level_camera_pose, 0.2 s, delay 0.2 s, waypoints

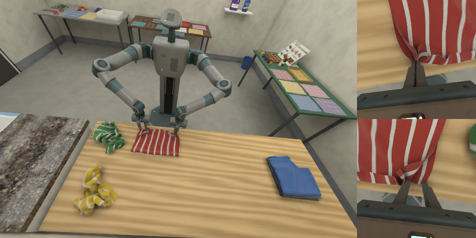R -197 938 631, 4 100 -1, -100 4 7, 38. L 75 938 615, -8 100 0, -99 -8 7, 2. Base. Camera 1752, 8 77 63, 99 -11 0
R451734408504600499400504507038 L519734404492600500401492507002 B500500500

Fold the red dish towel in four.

R453735408506600499400506507023 L519735404493600500400493507005
